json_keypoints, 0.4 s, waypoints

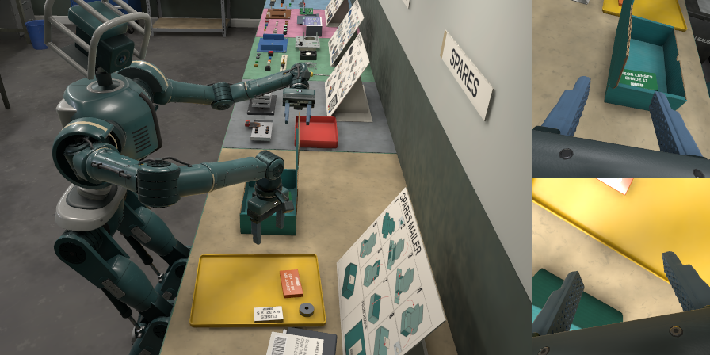R 497 -216 108, 0 0 -100, -63 -78 0, 79. L 559 266 204, -1 -88 -47, -100 0 3, 60. Base. Camera 575 -1247 944, -7 84 -54, 100 8 0
{"right": {"points": [497.5, -216.6, 227.8, 528.1, -177.8, 107.8, 466.2, -254.9, 107.8]}, "left": {"points": [560.9, 372.3, 260.1, 519.3, 266.3, 205.1, 599.0, 266.3, 202.7]}, "base": [0.0, 0.0, 0.000]}

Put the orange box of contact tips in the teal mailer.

{"right": {"points": [555.3, -285.1, 198.7, 602.2, -273.9, 78.2, 506.0, -297.0, 79.2]}, "left": {"points": [561.4, 372.5, 259.5, 519.8, 266.5, 204.5, 599.4, 266.6, 202.0]}, "base": [-0.1, 0.0, 0.000]}
